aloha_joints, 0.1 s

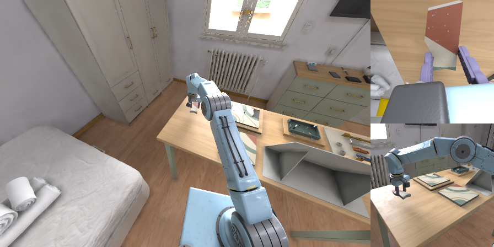R joints -25 63 -1 47 -22 83 -6, 693 294 75, 0 1 -100, 10 -99 -1, 42. Torso joints 534. Base. Camera 17 201 659, 65 14 -75, 21 -98 0
[-0.439, 1.094, -0.021, 0.814, -0.387, 1.455, -0.103, 0.59, 0.534, 0.000, 0.000, 0.000]

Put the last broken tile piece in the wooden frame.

[-0.344, 1.028, -0.015, 0.941, -0.354, 1.377, -0.126, 0.46, 0.534, 0.000, 0.000, 0.000]
